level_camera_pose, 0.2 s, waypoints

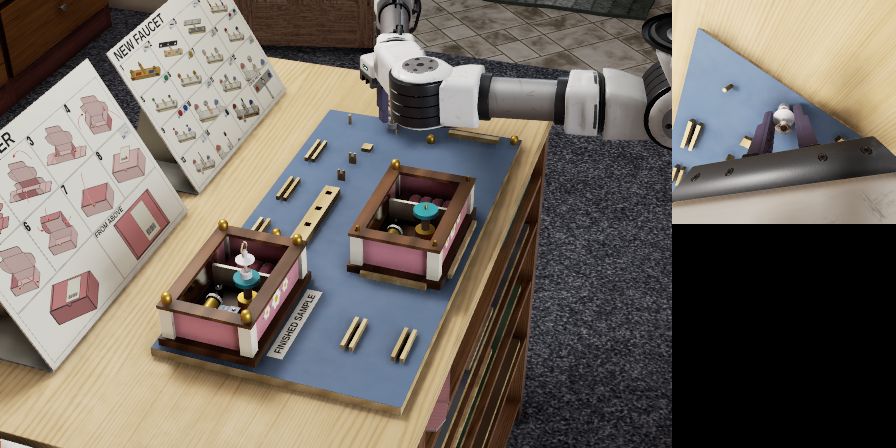R 80 1013 1804, 0 100 0, 89 0 45, 26. Base. Camera 1060, -1 57 82, 100 2 0
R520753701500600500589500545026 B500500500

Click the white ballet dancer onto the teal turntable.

R520750701500600500589500545019
